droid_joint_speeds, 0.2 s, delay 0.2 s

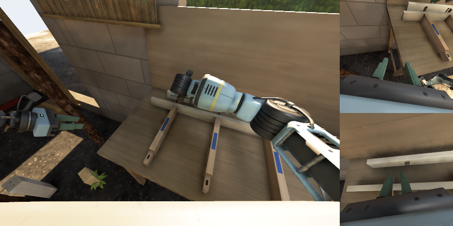R joints 101 13 -83 75 -143 81 78, 687 -77 116, 63 -16 -76, -25 -97 0, 21. L joints 139 91 -125 113 -69 40 -37, 476 394 144, 49 -51 -71, -71 -70 1, 46. Torso joints 423. Base. Head 0 48. Camera 183 0 530, 67 0 -74, 0 -100 0

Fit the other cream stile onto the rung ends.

[-0.05, 0.72, 0.05, 0.51, 0.27, -0.57, -0.78, 0.36, 0.00, 0.00, 0.00, 0.00, 0.00, 0.00, 0.01, 0.58, -0.001, 0.000, 0.000, 0.00, 0.00, 0.00]
